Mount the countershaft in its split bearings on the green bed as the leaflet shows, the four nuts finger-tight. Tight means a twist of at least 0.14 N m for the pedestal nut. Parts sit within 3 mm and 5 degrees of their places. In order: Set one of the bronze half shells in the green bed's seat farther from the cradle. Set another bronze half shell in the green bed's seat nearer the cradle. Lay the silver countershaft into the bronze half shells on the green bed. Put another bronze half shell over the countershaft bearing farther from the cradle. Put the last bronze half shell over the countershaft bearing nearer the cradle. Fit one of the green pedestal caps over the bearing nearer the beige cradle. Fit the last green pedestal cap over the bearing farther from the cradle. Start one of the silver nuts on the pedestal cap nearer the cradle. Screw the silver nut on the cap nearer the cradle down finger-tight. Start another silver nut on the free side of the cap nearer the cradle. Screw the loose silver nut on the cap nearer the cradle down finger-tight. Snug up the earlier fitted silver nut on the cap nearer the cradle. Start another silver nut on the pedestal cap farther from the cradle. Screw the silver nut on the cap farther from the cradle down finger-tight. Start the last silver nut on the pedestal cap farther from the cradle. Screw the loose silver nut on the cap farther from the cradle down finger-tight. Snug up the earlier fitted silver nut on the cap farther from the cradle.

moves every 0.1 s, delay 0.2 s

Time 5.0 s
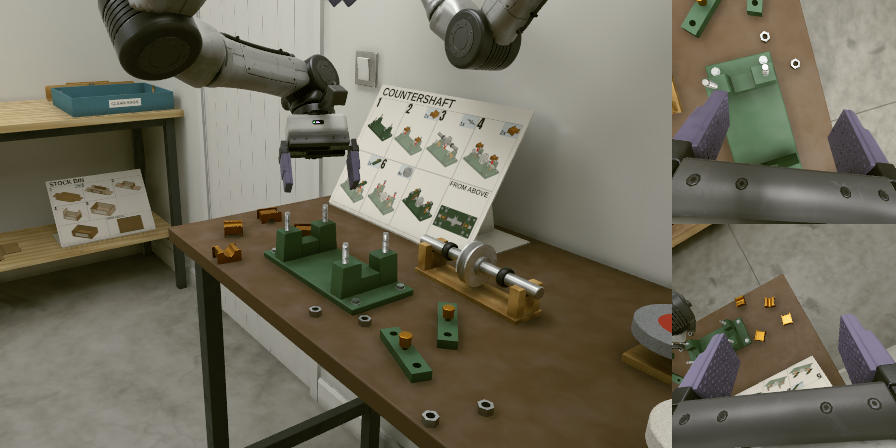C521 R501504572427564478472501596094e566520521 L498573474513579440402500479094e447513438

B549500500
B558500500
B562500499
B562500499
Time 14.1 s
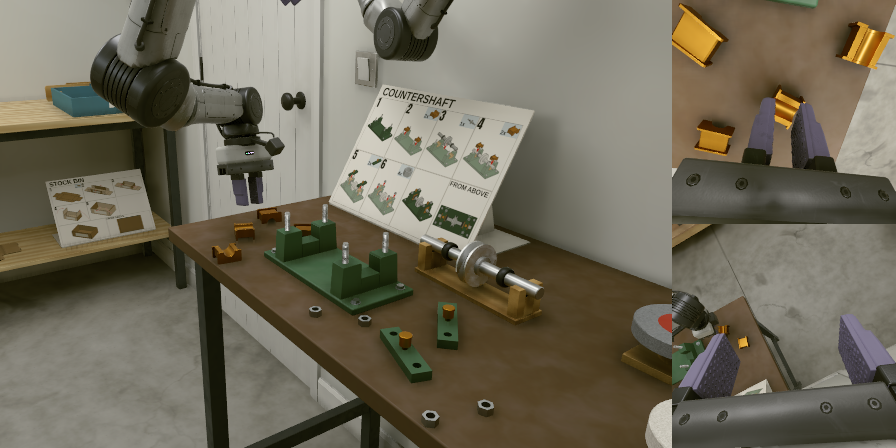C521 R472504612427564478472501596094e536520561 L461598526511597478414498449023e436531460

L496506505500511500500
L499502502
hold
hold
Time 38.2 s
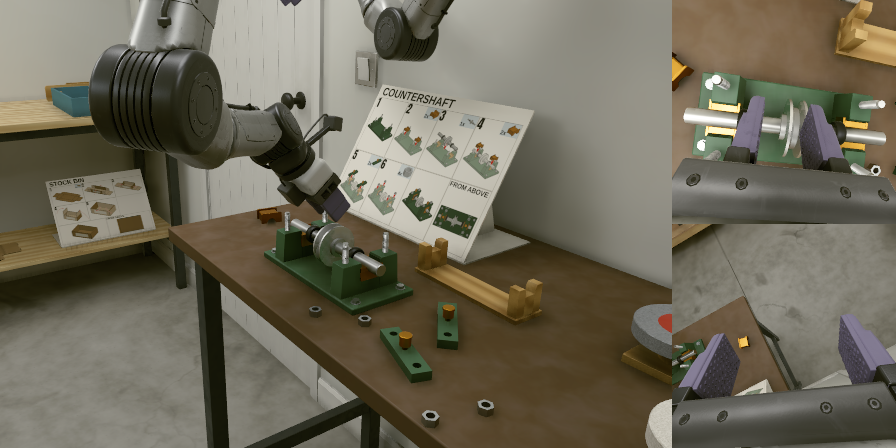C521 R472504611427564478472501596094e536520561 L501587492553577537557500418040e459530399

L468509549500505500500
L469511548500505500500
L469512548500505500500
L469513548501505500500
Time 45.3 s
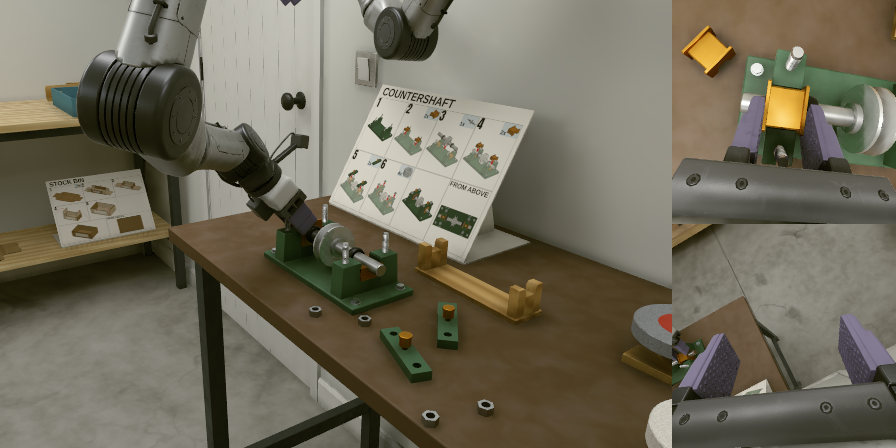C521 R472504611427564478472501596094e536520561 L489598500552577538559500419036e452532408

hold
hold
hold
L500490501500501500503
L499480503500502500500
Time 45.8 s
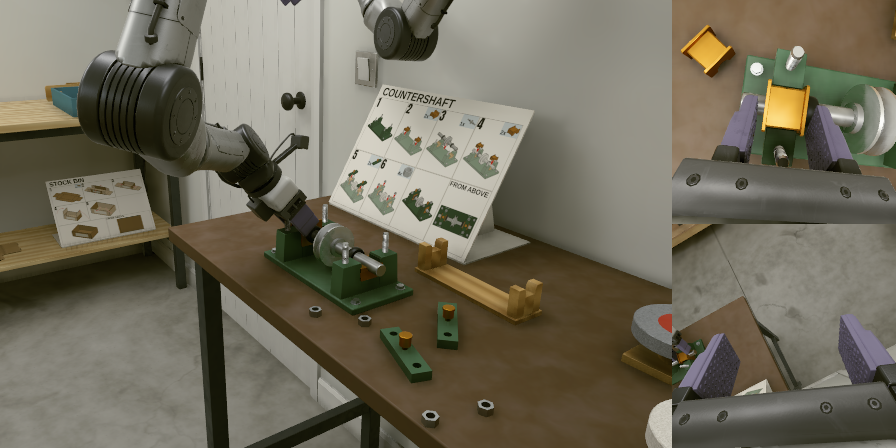C521 R472504611427564478472501596094e536520561 L489598500552577537559500419047e452532408

L497476511500507500500
L496480520500512501500
L495488528500516501500
L495497530500518500500
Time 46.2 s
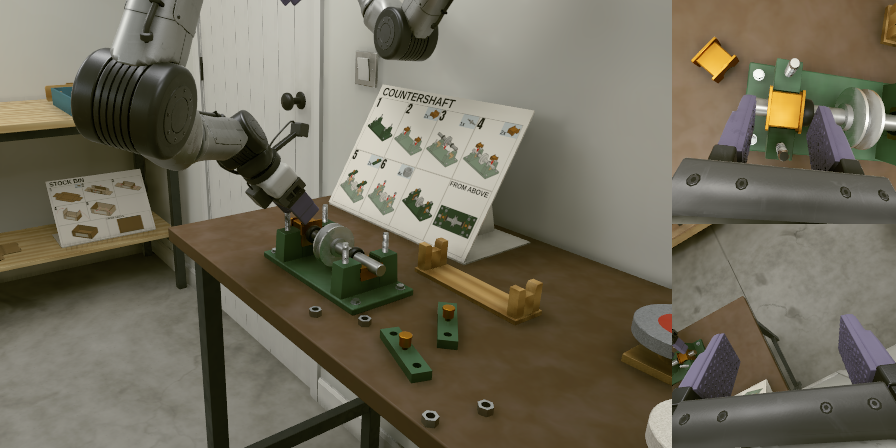C521 R472504611427564478472501596094e536520561 L488592502554577535555500417050e450532409

L495505531500519500500
L494509531500519500500
L494514530500519500500
L494518529500518501500
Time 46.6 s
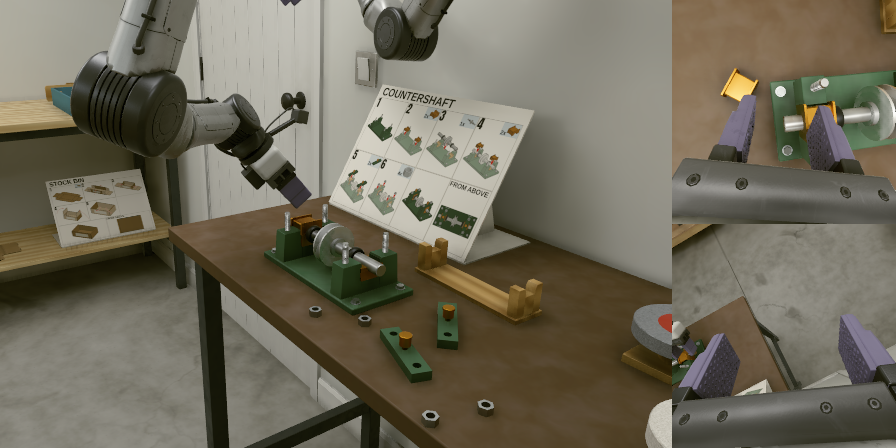C521 R472504611427564478472501596094e536520561 L486590514560577521533500406050e443534426

L495523525500515501500
L496523520500512501500
L497516510500507500500
hold
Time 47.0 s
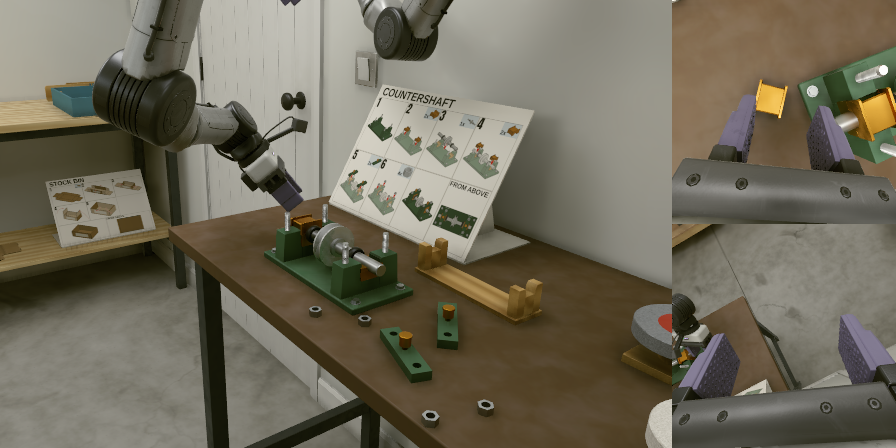C521 R472504612427564478472501596094e536520561 L484597526563578506508500400050e442535446

hold
hold
L504512500
L508524500
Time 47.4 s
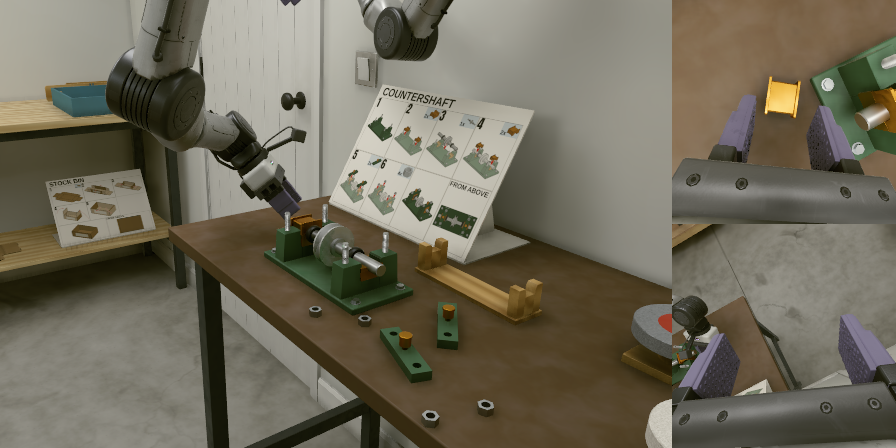C521 R472504611427564478472501596094e536520561 L483601528563577501502500400050e443535452

L510527499
L507522500
L502513500
hold
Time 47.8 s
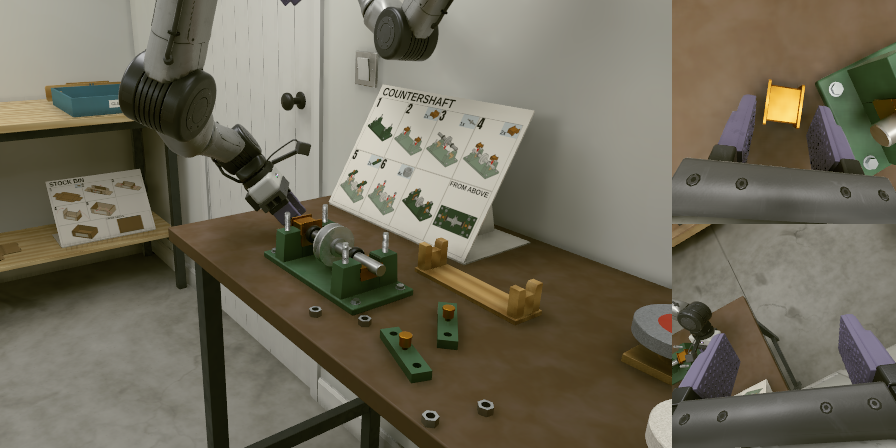C521 R472504612427564478472501596094e536520561 L486608528563577502502500400050e447536455

hold
L499500499500500500460
L500500499499500500460
L500500500499500500460
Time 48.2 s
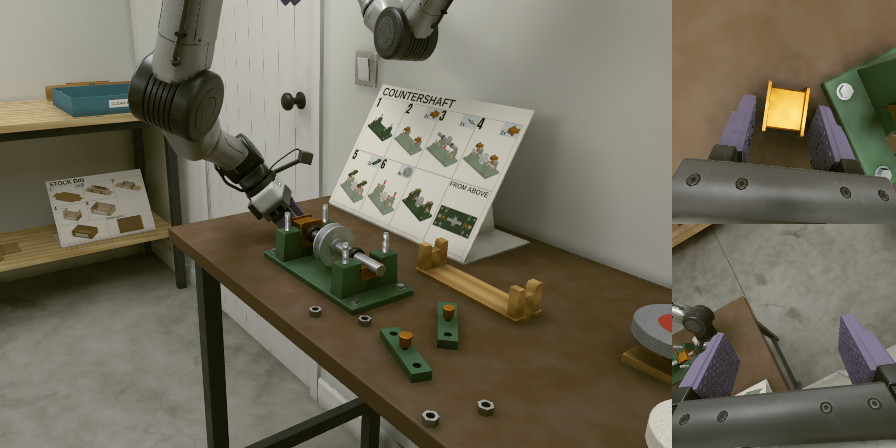C521 R472504611427564478472501596094e536520561 L486612528563578502502500400050e449537456

hold
hold
L500500500500500500460
L500500500500500500490
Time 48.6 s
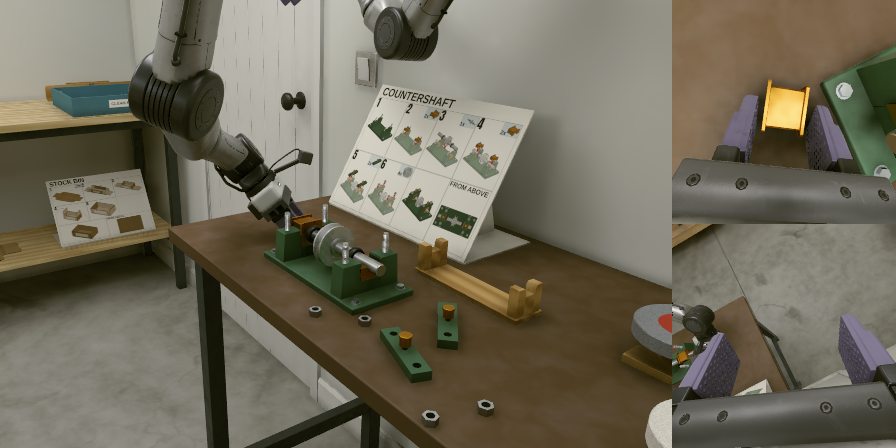C521 R472504612427564478472501596094e536520561 L486612528563577501502500400042e449537457

L500500500500500500490
L500500500500500500490
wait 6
L501487499
L501473497501499500500e486498485
L502460493501498500500
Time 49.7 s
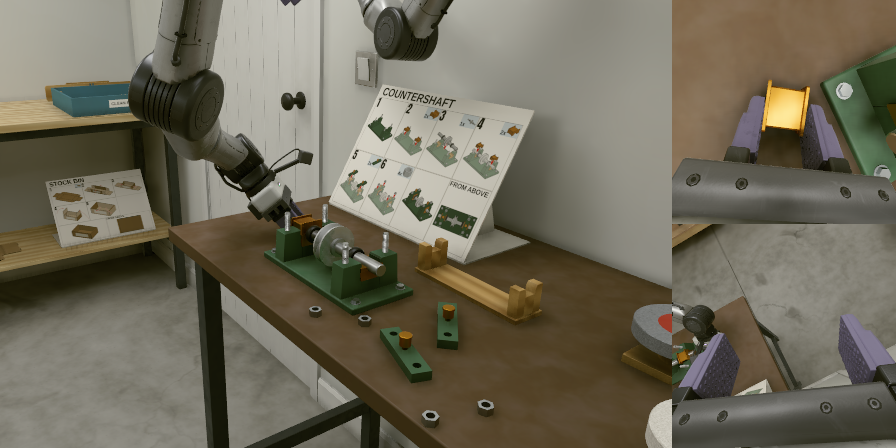C521 R472504612427564478472501596094e536520561 L486611528563578501502500400036e449537457

L505453488500496500500
L510452479501494500500
L514457470501492500500
L517466460502490499500
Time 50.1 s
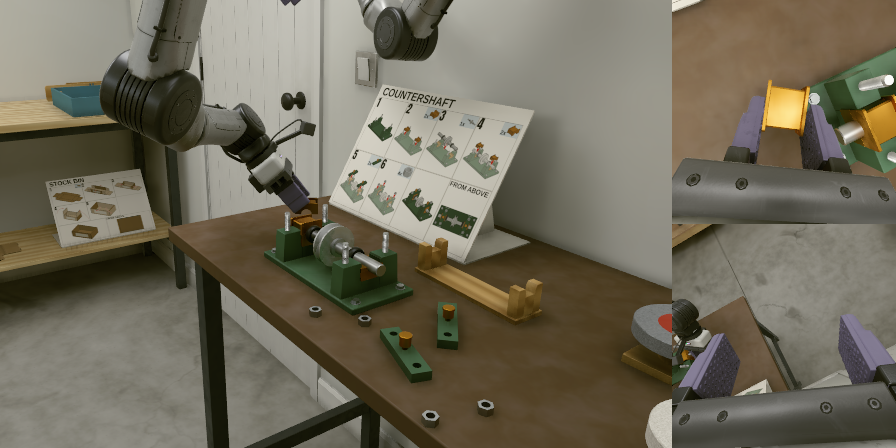C521 R472504612427564478472501596094e536520561 L488594525562578504506501400036e443536448

L520475456502488499500
L522485452502487500500
L523492450502487500500
L523499449502486500500
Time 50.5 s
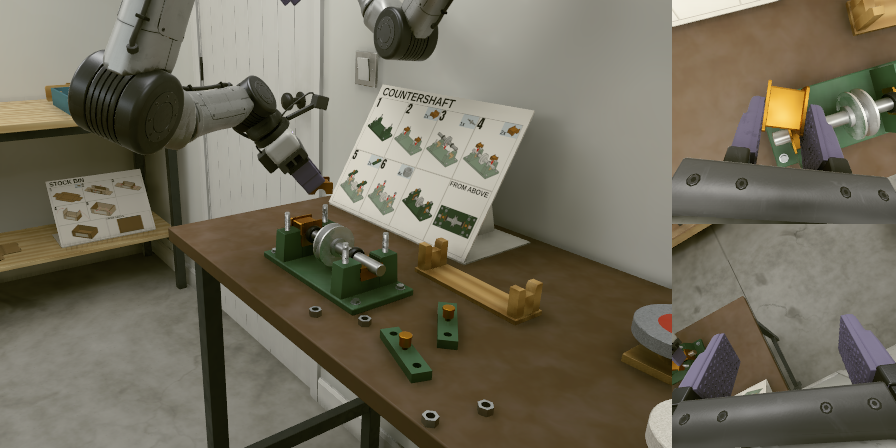C521 R472504611427564478472501596094e536520561 L495581508561578516522503402036e442534427

L522504449502486500500
L521509450503487501500
L521513451503487501500e524477449
L520517453502487501500e525477456
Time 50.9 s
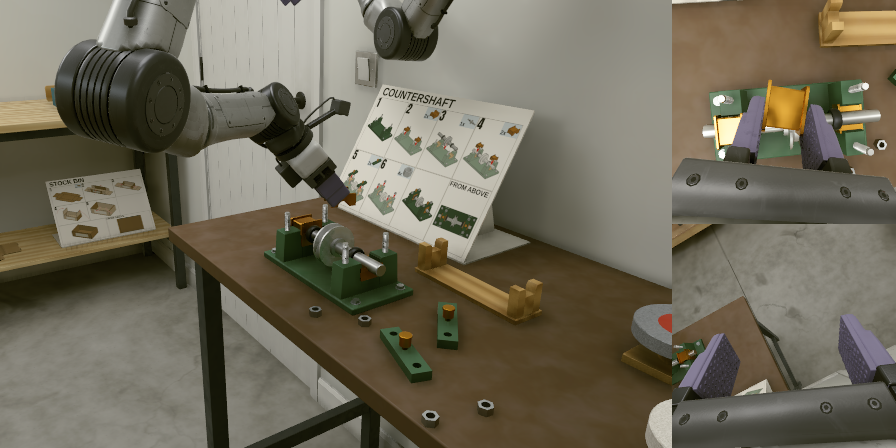C521 R472504611427564478472501596094e536520561 L505581488556577530540506409036e450529402

L518519457501488501500
L514520467501492501500
L509519479501495500500
L504512491501497500500
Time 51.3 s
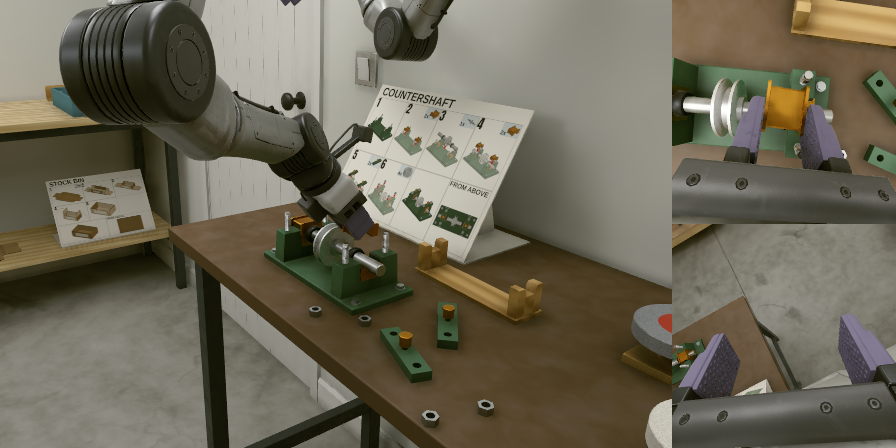C521 R472504611427564478472501596094e536520561 L513589469548577541556509417036e461519383

L501504497500499500500
hold
hold
hold
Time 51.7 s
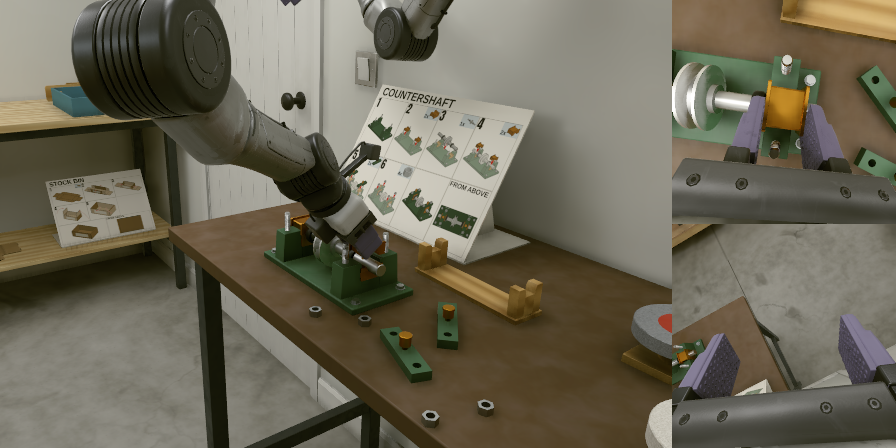C521 R472504611427564478472501596094e536520561 L514593465546577543558510419036e465517379

hold
L500503500
L501507500
L501508500
L500507500
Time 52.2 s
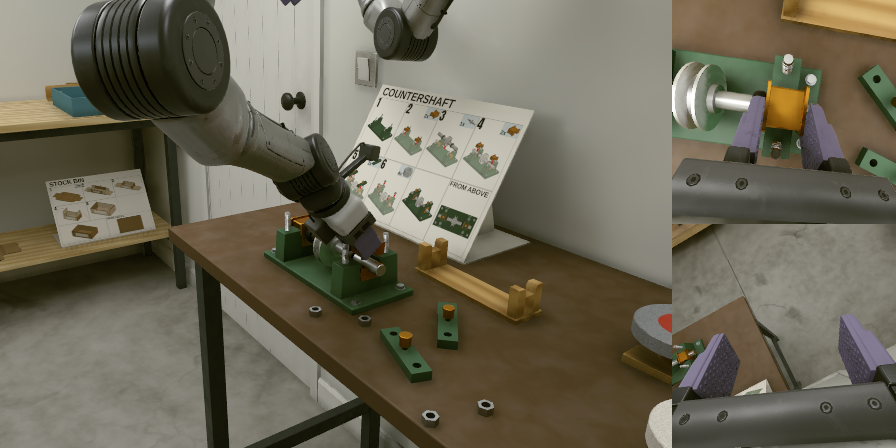C521 R472504611427564478472501596094e536520561 L514594465547577543558510419036e465517380

hold
L499501501
L498501502499500500500
L497501504498499499500
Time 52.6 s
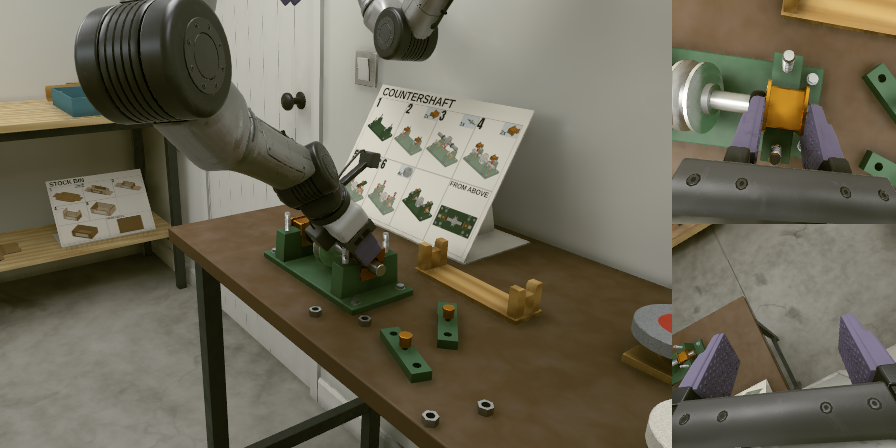C521 R472504611427564478472501596094e536520561 L514596465547577543558510419036e465518381

L498502503496500497500
L498501502496500497500
L499503501496500497500
L500504500496500498500
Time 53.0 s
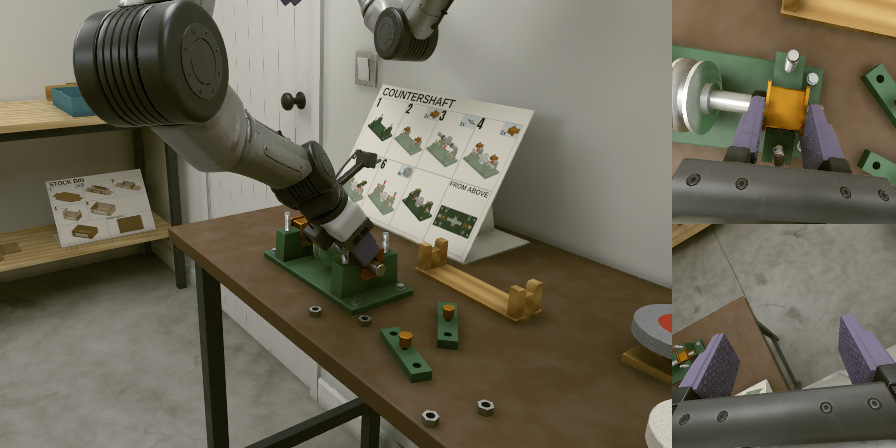C521 R472504611427564478472501596094e536520561 L514597466549578540558505419036e464519382

L500503499498500498500
hold
hold
hold
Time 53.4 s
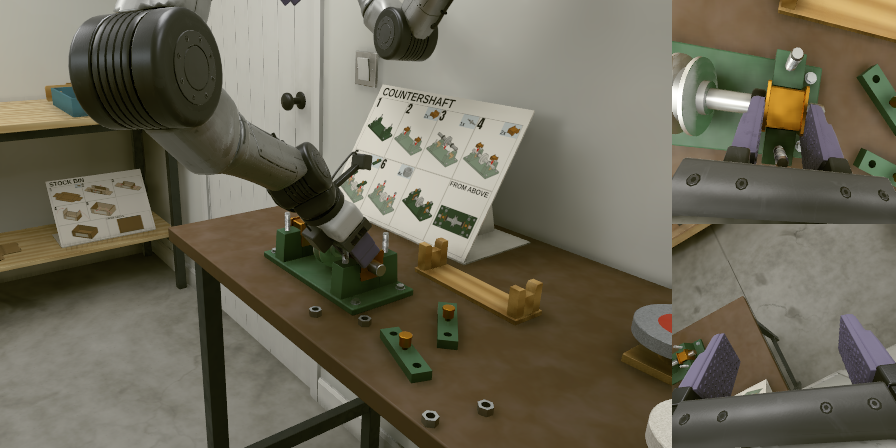C521 R472504612427564478472501596094e536520561 L514598466551577537559500419036e462520384

L501501499500500501511
hold
hold
hold
hold
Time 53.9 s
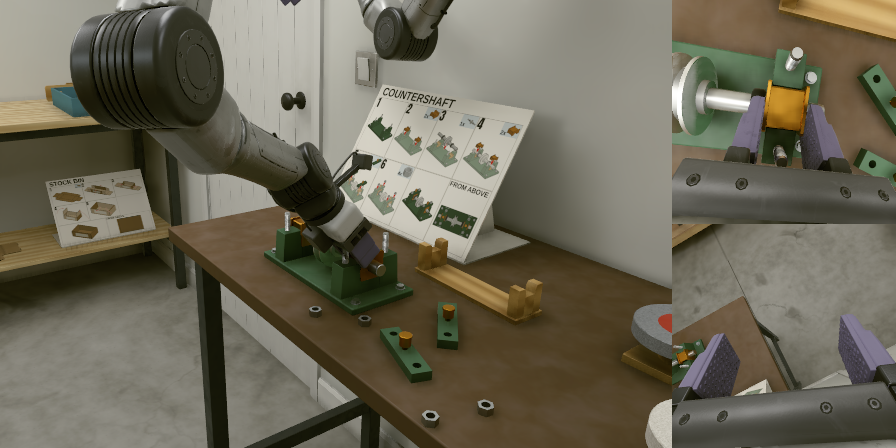C521 R472504612427564478472501596094e536520561 L514598466551578537559500419036e463520384

hold
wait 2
L500489499500501500495
L501478497500504500500
L504476489499513500500e479494499
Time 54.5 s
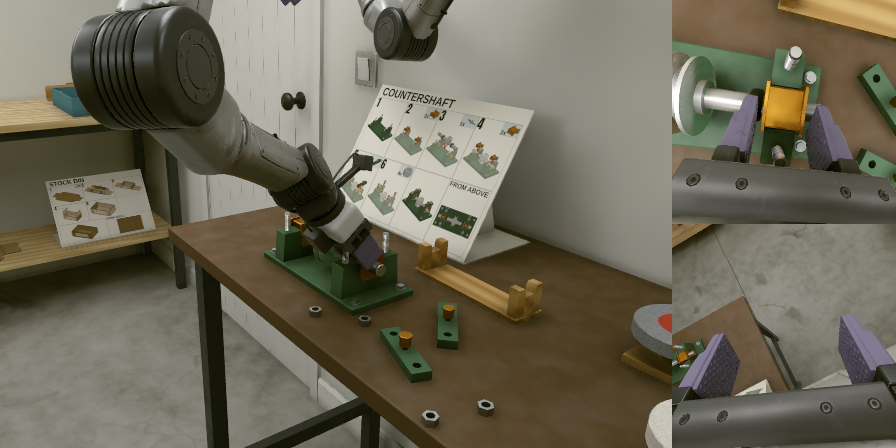C521 R472504611427564478472501596094e536520561 L514598466551578537559500419047e463520384

L507482481500522500500
L508491477500528500500
L509498474500530500500
L509503475500531500500
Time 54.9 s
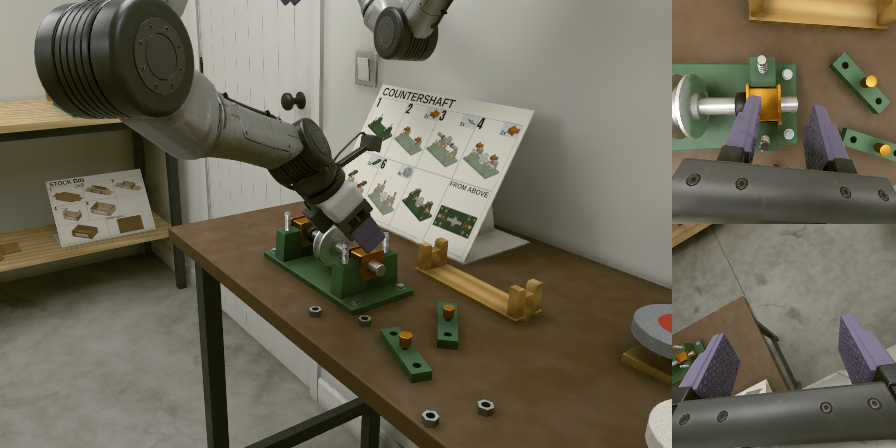C521 R472504612427564478472501596094e536520561 L516589460557578525539500408042e456518383

L508506474499531500500
L507508474499531500500
L507509474500531500500
L507509474500531500500
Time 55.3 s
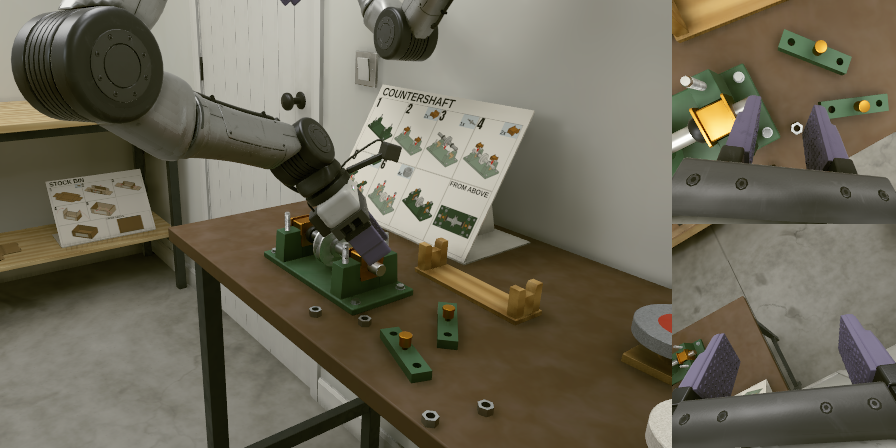C521 R472504611427564478472501596094e536520561 L520590450562578498497500400042e447520390

L507510475500531500500
L507510475500530500500
L506510475500530500500
L506510475500530500500e504512521
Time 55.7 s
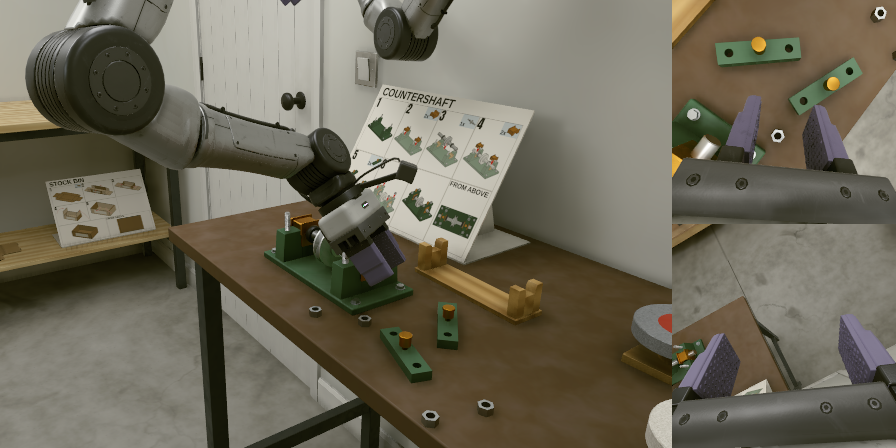C521 R472504611427564478472501596094e536520561 L523594439555579472454500411042e445525397

L505510476500531500500
L504509476500531500500
L505508476500529500500
L504506480500526501500
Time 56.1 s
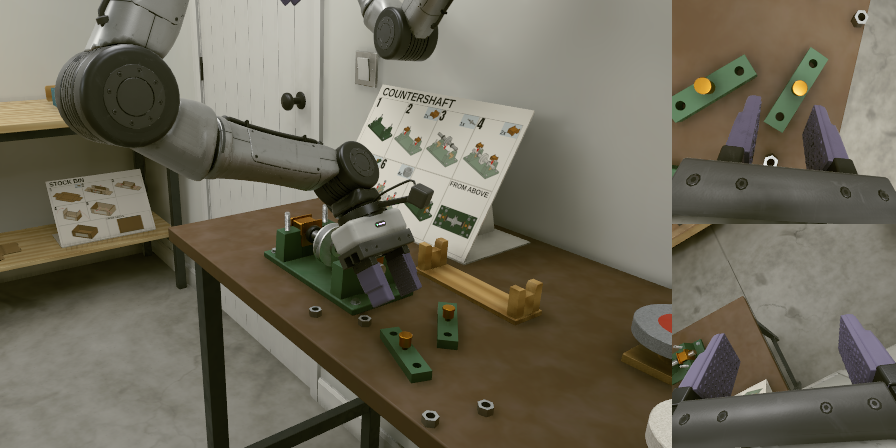C521 R472504612427564478472501596094e536520561 L525599429538579451420501439042e447529406

L503503484500521501500
L501502491500512500500
hold
L500500500499501500500
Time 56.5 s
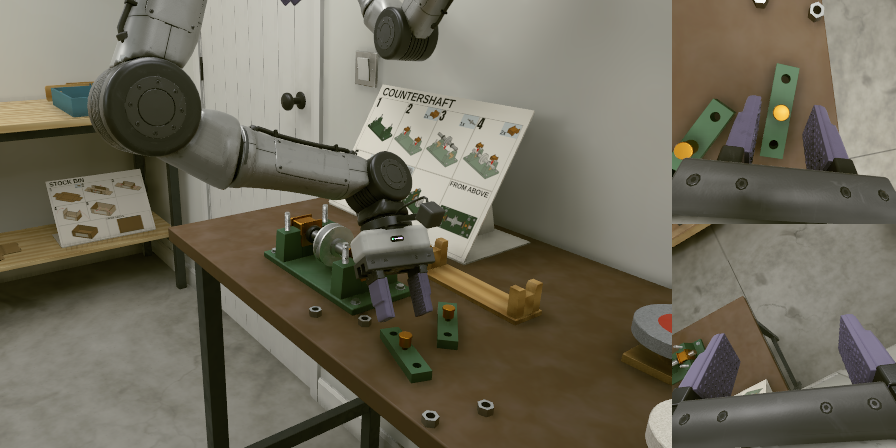C521 R472504612427564478472501596094e536520561 L527601421519579442405500470042e452533411

hold
L501500500500500500500
L500502499
L502512496
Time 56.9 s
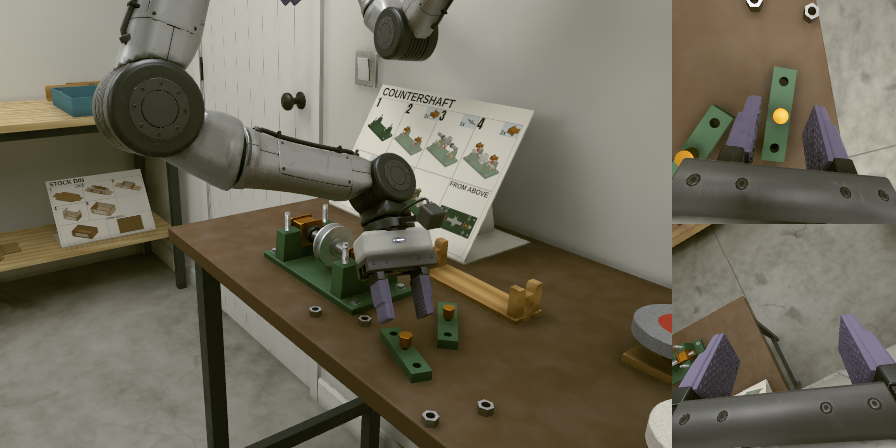C521 R472504612427564478472501596094e536520561 L527601420518579441404500472042e452533412

L504522494
L504526493
L502522495
L500513497
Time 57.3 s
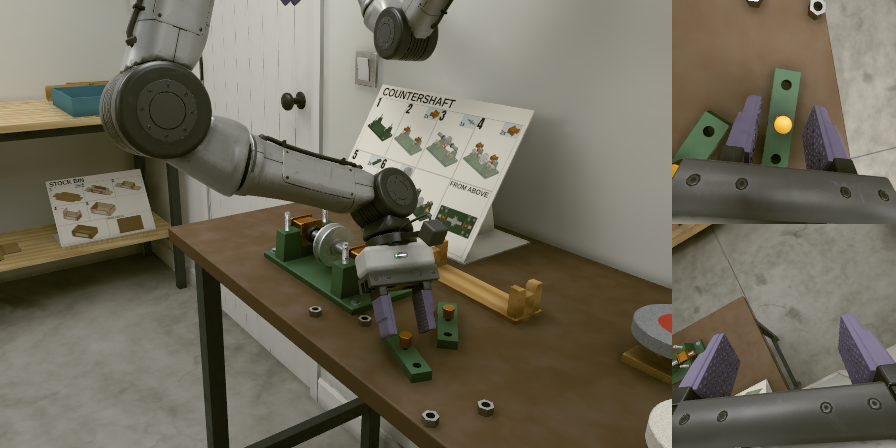C521 R472504611427564478472501596094e536520561 L528607419518579441404500472042e454534412

hold
hold
L500500500500500500460
L500500500500500500460
L500500500500500500460
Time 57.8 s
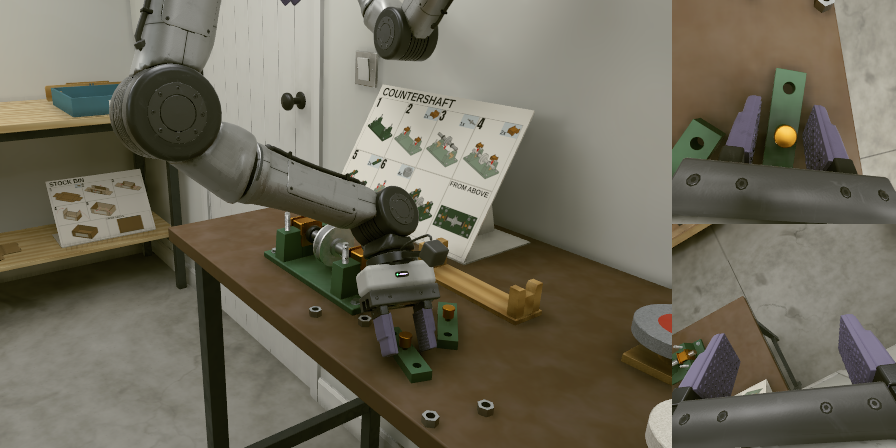C521 R472504611427564478472501596094e536520561 L528612418518579441404500472042e457535413

hold
L500500500500500500465
hold
hold
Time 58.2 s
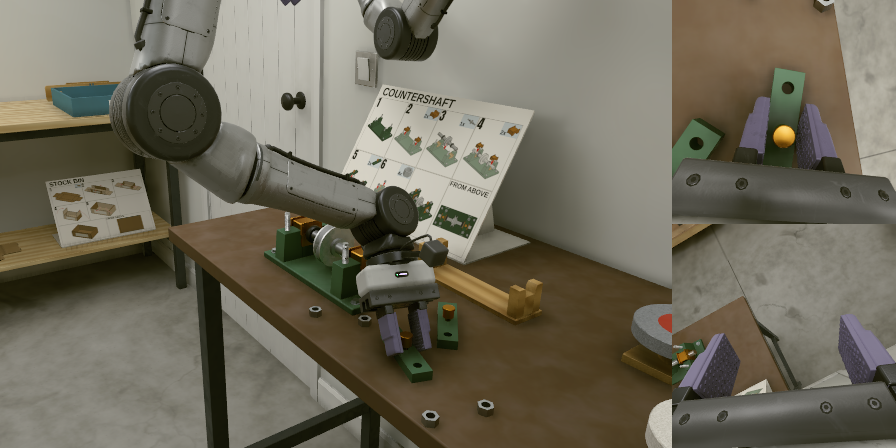C521 R472504611427564478472501596094e536520561 L528612418518579441404500472027e457535413

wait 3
L500489502500497500500
L499477506500493500500e488495494
L498471512500486500500e483492490
L497472519500479500500
L498475524500474500500
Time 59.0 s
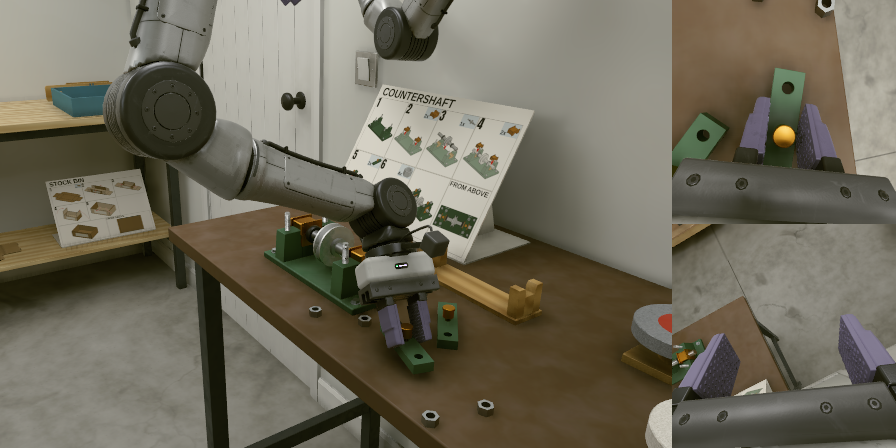C521 R472504611427564478472501596094e536520561 L528607419520579442406500467027e454534411

L498478525500473500500
L497482526500472500500
L496483525500472500500
L496485525500472500500
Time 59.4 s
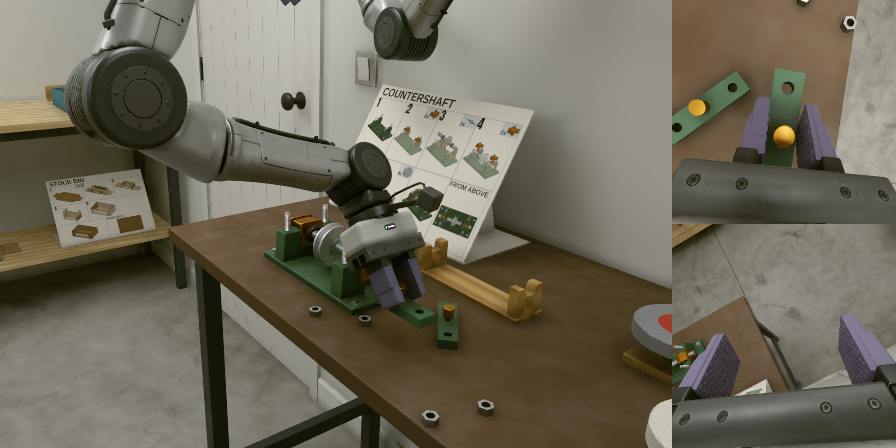C521 R472504611427564478472501596094e536520561 L527597428538579452422500438027e448530405

L497485526500472500500
L496487527500472500500e497491486
L496487527500472500500e499492486
L495488526500472500500e502492485
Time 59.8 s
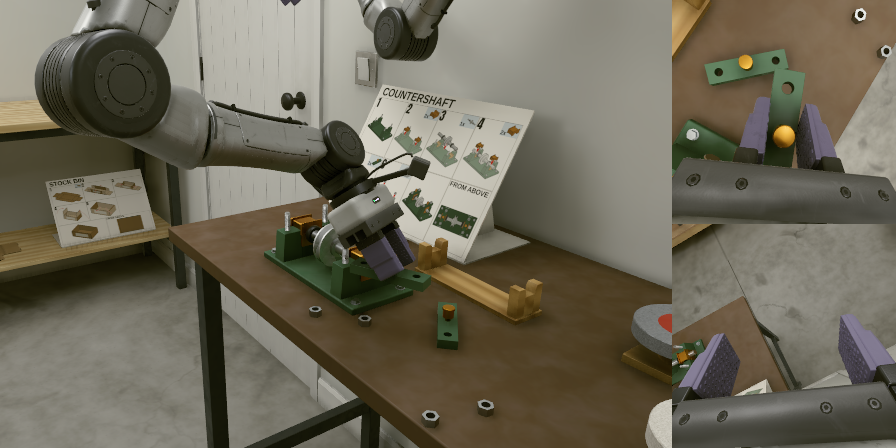C521 R472504612427564478472501596094e536520561 L525590438554579471453500412027e446525398

L495489526501472500500
L494490526501472501500
L494491527500472500500
L494492527500472500500
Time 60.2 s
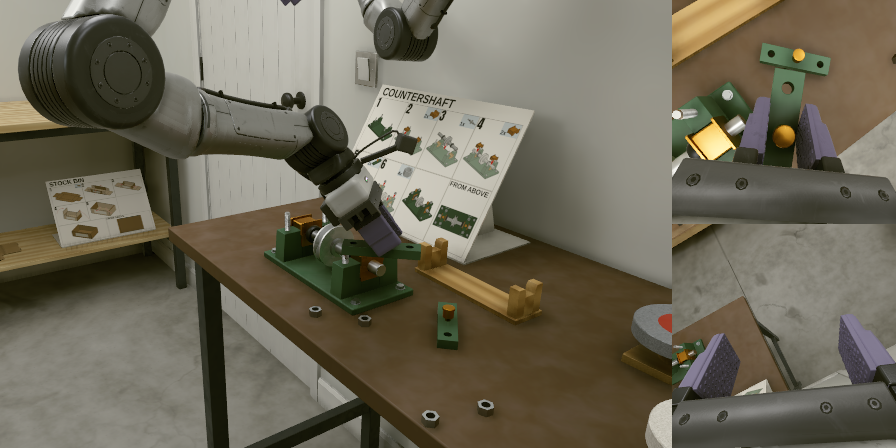C521 R472504611427564478472501596094e536520561 L523586449561579495491500400027e447522392

L494494527500473500500
L494497525500474500500
L494500523500475500500
L495505518500480501500e525499493
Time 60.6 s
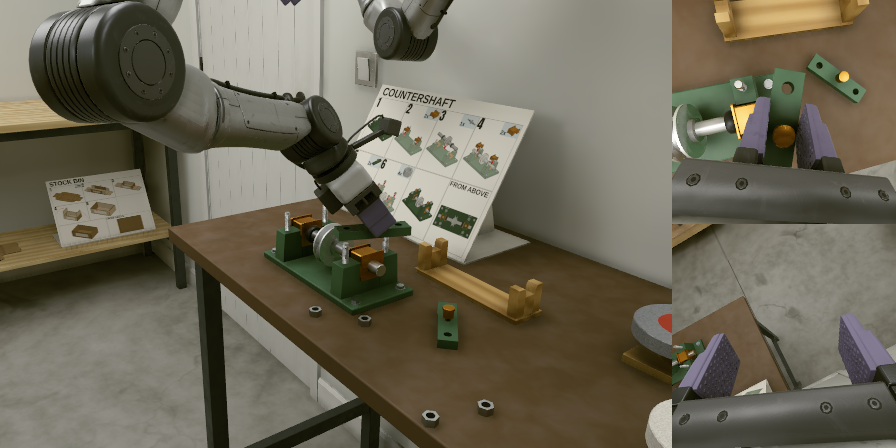C521 R472504611427564478472501596094e536520561 L520583461558579519531500405027e454519385

L497509513500486501500
L498507508500492500500
L500502502500497500500
hold
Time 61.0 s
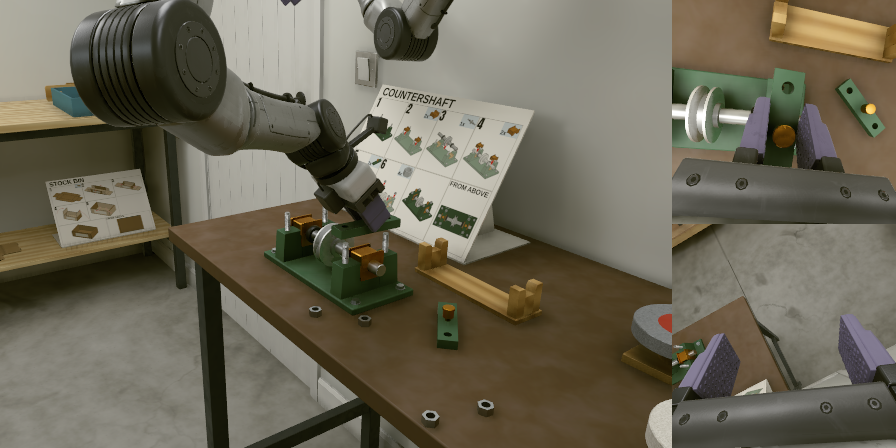C521 R472504611427564478472501596094e536520561 L518585468550579535557500418027e464519382

hold
L500502500
L501505500
L501506500
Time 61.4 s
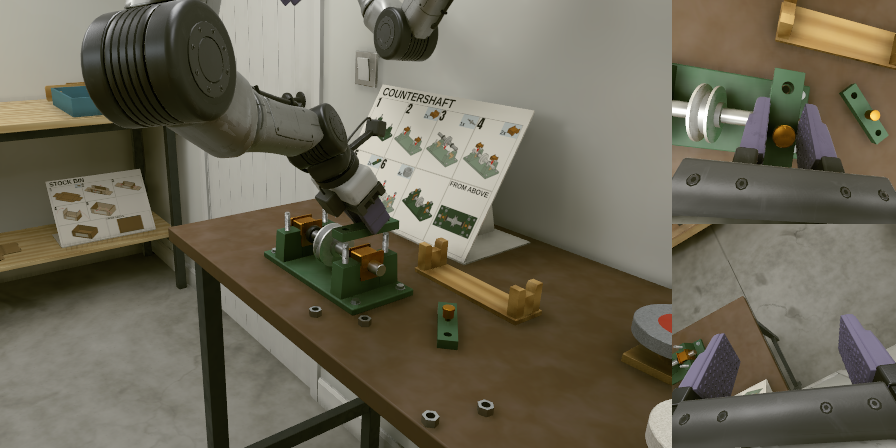C521 R472504611427564478472501596094e536520561 L518585469549579536559500419027e466519382

L500506500
L499508500
L500509499
L501509499
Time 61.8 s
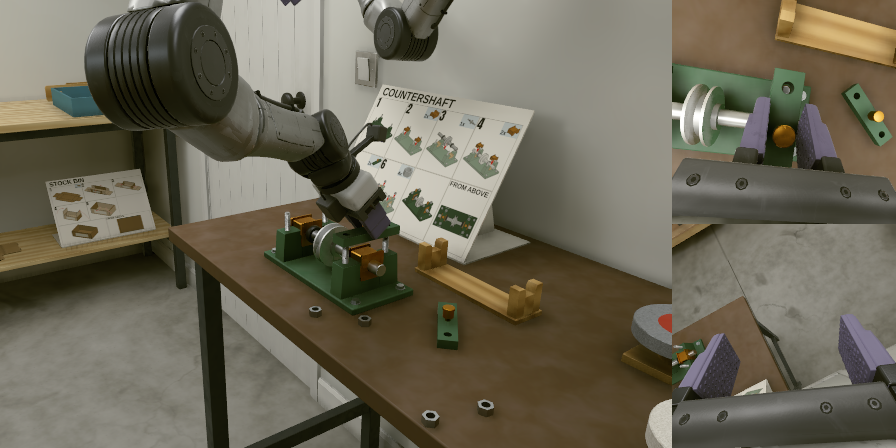C521 R472504611427564478472501596094e536520561 L518588469549579536559500419027e466520383

L500509498
L500506499
L500503499
L500501501
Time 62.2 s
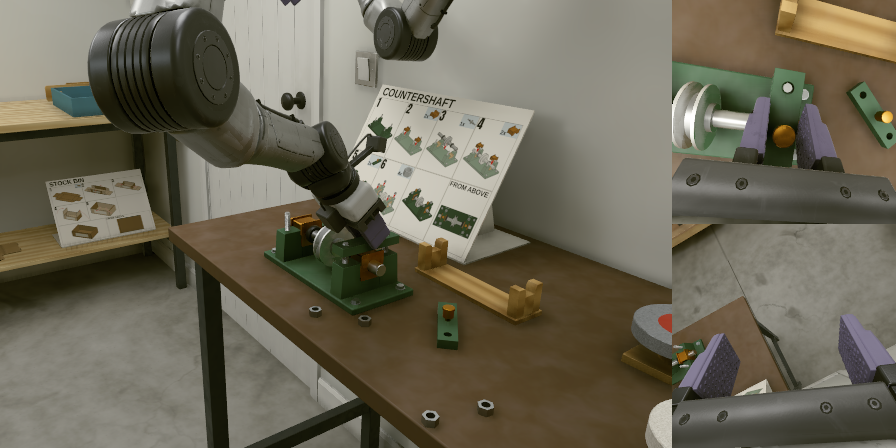C521 R472504612427564478472501596094e536520561 L518592469549579536559500419027e466521384

L499501502
hold
hold
L500500499
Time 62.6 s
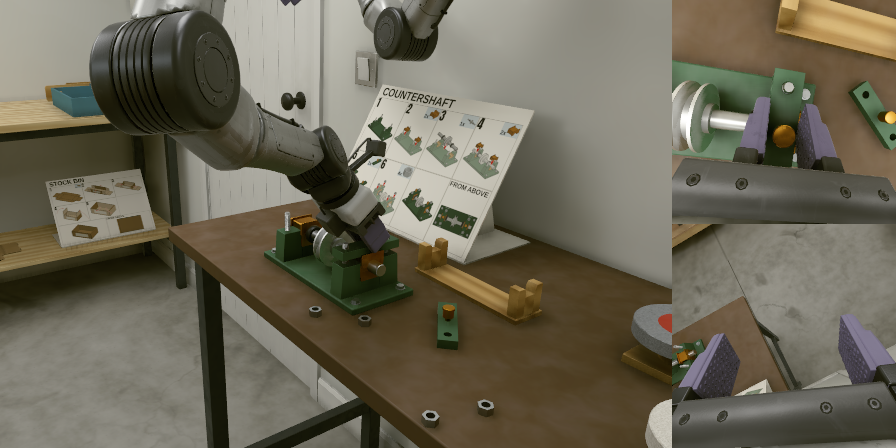C521 R472504611427564478472501596094e536520561 L518593469549579536559500419027e466521385

L500501499
hold
hold
L500502499500500500511
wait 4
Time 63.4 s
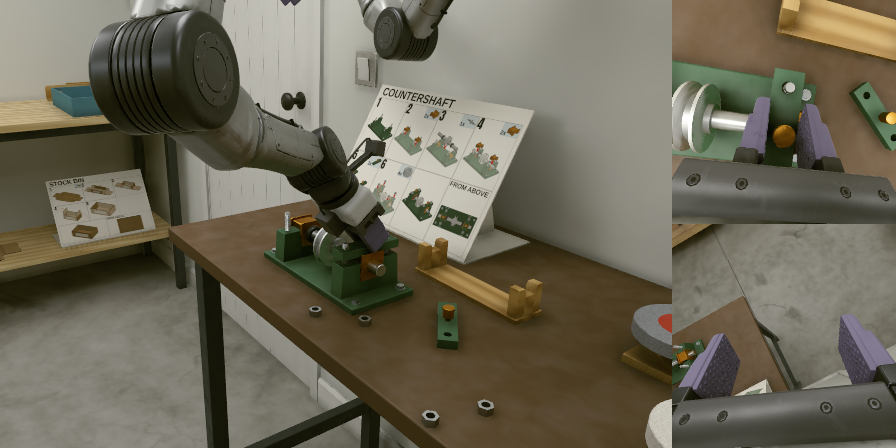C521 R472504612427564478472501596094e536520561 L518593469549579536559500419028e466521385

hold
hold
hold
L502490497500503500504
L504478496500506500500e492496497
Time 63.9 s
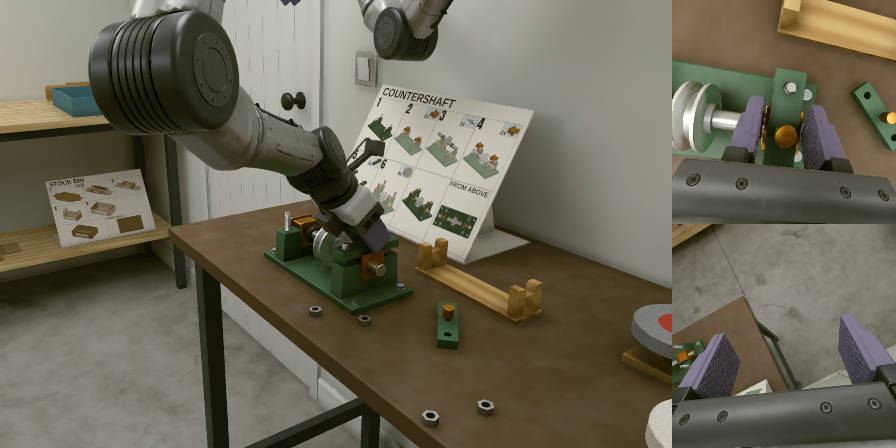C521 R472504612427564478472501596094e536520561 L518593469549579536559500419038e466521385

L507473493500514500500e483499503
L511476490500522500500e476504511
L513485488500528500500
L514493486500530500500
